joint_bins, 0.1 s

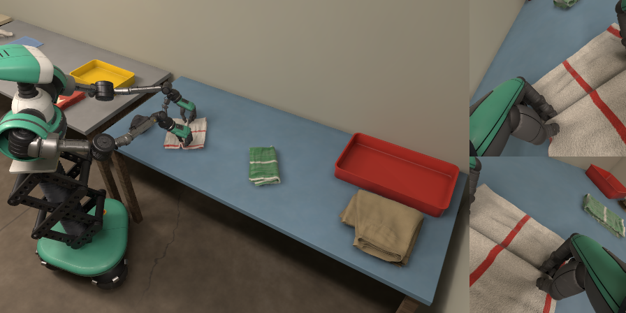R joints 72 -4 -73 47 28 -62 68, 655 74 21, 2 10 -99, 99 -14 0, 7, tips 16 29 125, 21 49 125, 4 52 125, -13 47 122, -28 49 109. L joints 57 26 -34 56 50 -56 -5, 689 241 21, -2 -9 -100, -97 25 -1, 8, tips 15 -26 125, 21 -47 125, 4 -50 126, -13 -48 122, -28 -49 110. Torso joints 237. Base. Camera 697 -1438 1296, 10 72 -68, 99 -17 -3

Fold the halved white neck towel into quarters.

128 128 128 127 128 128 128 0 130 135 122 127 123 125 128 126 127 128 128 128 128 128 128 128 128 128 127 128 128 128 0 129 120 122 127 132 125 128 130 127 128 128 128 128 128 128 128 128 128 128
